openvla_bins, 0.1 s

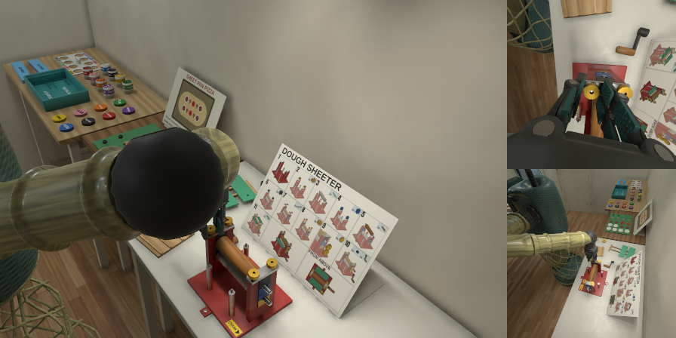R -109 145 1037, -4 81 58, 91 -21 36, 29. Base. Camera 913, 3 -82 -58

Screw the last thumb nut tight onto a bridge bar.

128 128 128 128 128 128 66 128 128 128
